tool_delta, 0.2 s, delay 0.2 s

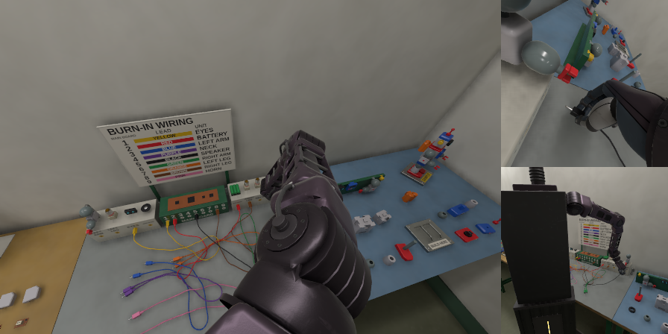R 149 740 456, -10 99 11, 99 10 -3, 7, tips 12 31 104, 20 50 106, 5 51 105, -8 34 51, -18 33 46. Base. Head -60 46. Camera 794, 0 72 69, 100 0 0

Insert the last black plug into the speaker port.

R469506440500500500493t503517493i498490497m500492496r500500498l500501498 B500500500 E501500
